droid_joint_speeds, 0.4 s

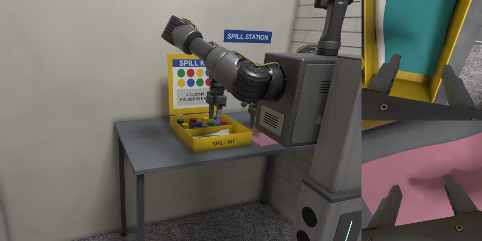R joints 98 11 -115 99 -65 4 85, 498 -93 847, 0 0 -100, 100 4 0, 60. L joints 114 25 -118 123 -64 9 97, 440 183 940, 0 0 -100, -100 -4 0, 60. Torso joints 703. Base. Camera -639 727 1340, 89 -31 -33, -31 -95 4

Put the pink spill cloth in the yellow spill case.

[0.07, 0.33, -0.07, 0.14, 0.02, 0.00, -0.21, 0.45, -0.08, -0.55, 0.12, -0.49, 0.02, 0.16, 0.12, 0.45, -0.001, 0.000, 0.000, 0.000]
